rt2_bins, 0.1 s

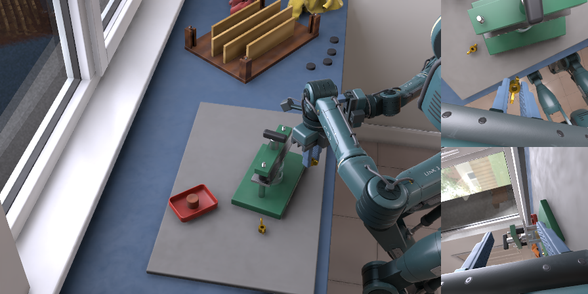R 402 -75 124, 91 41 -1, -1 0 -100, 76. L 415 188 196, 0 0 -100, -65 -76 0, 18. Base. Camera 429 1337 1305, 13 -71 -69, -98 -19 1

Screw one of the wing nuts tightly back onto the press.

0 128 128 128 128 128 128 80 133 120 135 128 128 160 255 128 128 128
